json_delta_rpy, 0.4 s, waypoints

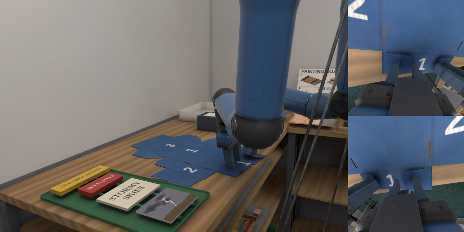R 386 -208 30, -3 25 -97, 10 -96 -25, 36. L 371 -89 30, 2 -25 -97, 10 -96 25, 36. Base. Camera -187 681 394, 72 -65 -21, -68 -74 -3

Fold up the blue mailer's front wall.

{"right": {"position": {"x": -0.7, "y": 1.8, "z": -5.7}, "rotation": {"roll": 0.0, "pitch": -0.2, "yaw": 0.0}}, "left": {"position": {"x": -0.3, "y": -1.3, "z": -5.3}, "rotation": {"roll": -0.1, "pitch": -0.2, "yaw": 0.0}}, "base": {"forward": 0.0, "left": -0.4, "turn_left": 0.0}}
